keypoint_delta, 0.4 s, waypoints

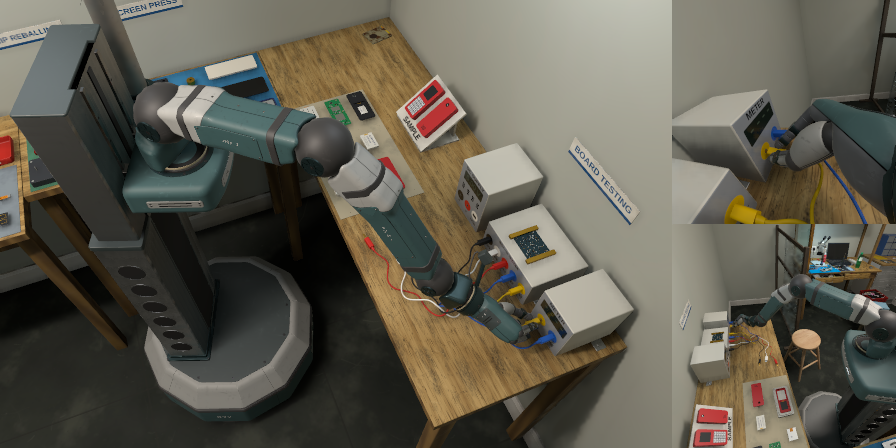R 379 1057 469, 79 57 24, 31 -2 -95, 2, tips 14 32 125, 16 54 126, 7 45 63. Base. Camera 1908, -2 83 56, 100 2 0

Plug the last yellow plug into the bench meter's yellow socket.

R501501501497500507502500492t501498499i499512497m500498506 B500500500
